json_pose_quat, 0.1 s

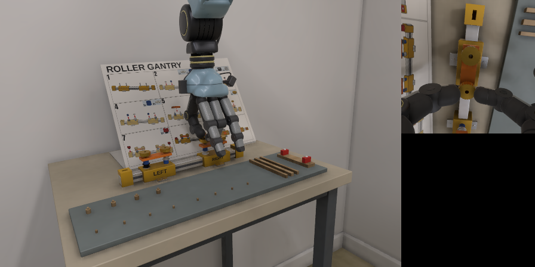R 738 -441 71, 0 0 -100, -68 74 0, 17, tips 0 -22 158, 30 99 175, 0 18 160, -30 106 172. Camera 618 261 272, 18 -95 -26, -98 -17 -5
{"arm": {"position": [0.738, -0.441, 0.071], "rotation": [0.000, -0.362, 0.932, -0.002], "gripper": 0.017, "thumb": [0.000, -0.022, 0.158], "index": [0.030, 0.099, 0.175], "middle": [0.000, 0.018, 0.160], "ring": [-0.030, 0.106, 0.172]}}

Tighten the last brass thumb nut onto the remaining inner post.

{"arm": {"position": [0.739, -0.441, 0.072], "rotation": [0.001, -0.333, 0.943, -0.002], "gripper": 0.002, "thumb": [0.000, -0.017, 0.156], "index": [0.030, 0.098, 0.176], "middle": [0.000, 0.010, 0.157], "ring": [-0.030, 0.108, 0.170]}}
